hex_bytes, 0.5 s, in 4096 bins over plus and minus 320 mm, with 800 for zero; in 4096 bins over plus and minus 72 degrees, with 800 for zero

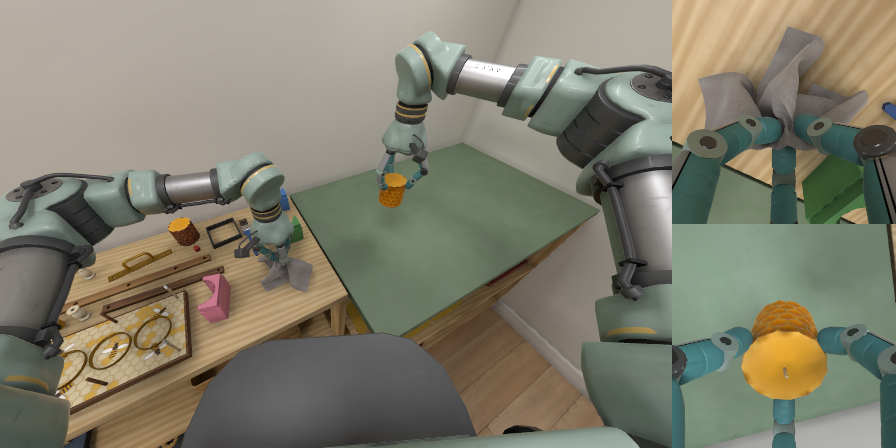R 148 322 473, 0 100 1, -91 0 41, 56, tips 0 -34 146, 29 18 146, -35 20 146. L -144 470 347, 0 100 0, -100 0 -3, 10, tips 0 17 146, 9 -6 146, -10 -6 146. Base. Head -4 45. Camera 549, 0 71 70, 100 0 0

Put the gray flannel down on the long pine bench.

96285B8957FF8056D5B558008008008008008008008008007559657897FE802838CC780082A8008467D78007BD7D8800800800800800800
